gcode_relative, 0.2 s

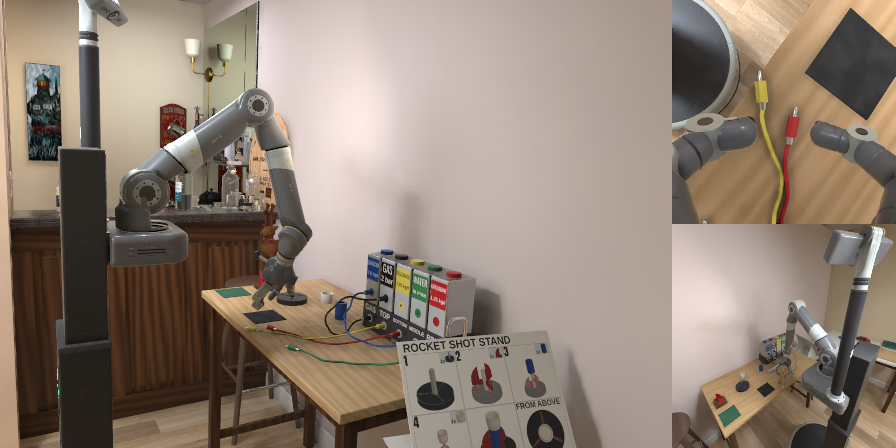R 445 58 105, -15 45 -88, 81 56 15, 41, tips 0 -33 158, 30 124 157, 0 31 160, -30 116 164. Base. Camera -171 -1487 622, 48 86 -15, 87 -48 5

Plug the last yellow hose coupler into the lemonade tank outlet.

G91 G1 X-16.1 Y9.3 Z-26.9 A-2.6 B0.5 C7.6 S40.4
M100 (ring) 0.0 0.9 -0.2
